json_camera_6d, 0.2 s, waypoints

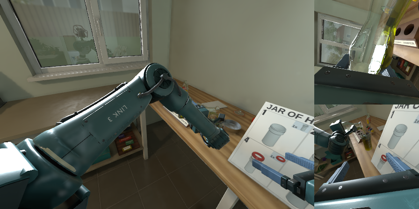R 343 165 347, -18 -10 98, 98 -10 17, 110. L 150 19 590, -29 -48 83, 1 87 50, 73. Base. Head 30 30. Camera 498, 0 -87 -50
{"right": {"position": [0.343, 0.165, 0.347], "rotation": [-0.077, -0.990, -0.115, 0.981, -0.096, 0.171], "gripper": 0.110}, "left": {"position": [0.150, 0.019, 0.590], "rotation": [0.958, -0.150, 0.244, 0.008, 0.867, 0.499], "gripper": 0.073}, "base": [0.000, 0.000, 0.000], "head": [0.524, 0.522]}

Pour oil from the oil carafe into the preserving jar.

{"right": {"position": [0.343, 0.165, 0.346], "rotation": [-0.077, -0.990, -0.115, 0.981, -0.096, 0.171], "gripper": 0.110}, "left": {"position": [0.149, 0.037, 0.600], "rotation": [0.944, -0.287, 0.166, 0.173, 0.854, 0.491], "gripper": 0.063}, "base": [0.000, 0.000, 0.000], "head": [0.523, 0.522]}
